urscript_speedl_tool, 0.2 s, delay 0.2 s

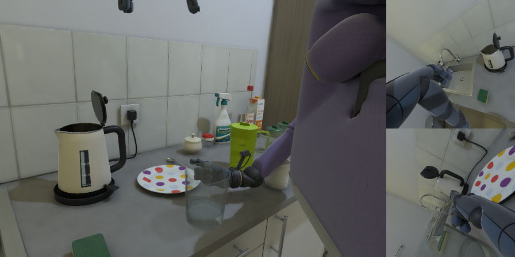R 32 323 680, -56 -22 -80, -83 19 52, 0, tips 51 85 67, 26 25 62, 7 25 62. L -54 -78 421, 0 100 0, 100 0 -8, 83, tips 17 11 104, 26 -92 107, 7 -92 107. Camera 429, 1 26 97, 100 -5 0

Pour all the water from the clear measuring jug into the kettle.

speedl(in_tool([0.033, -0.005, 0.009, 0.01, 0.06, 0.03]), a=5) # right
rq_move(255) # right
set_thumb([0.000, 0.000, 0.000]) # right
set_index([0.000, -0.002, -0.012]) # right
set_middle([0.000, -0.002, -0.012]) # right
speedl(in_tool([0.000, 0.000, 0.000, 0.00, 0.00, 0.00]), a=5) # left
rq_move(0) # left
set_thumb([0.000, 0.000, 0.000]) # left
set_index([0.000, 0.000, 0.000]) # left
set_middle([0.000, 0.000, 0.000]) # left
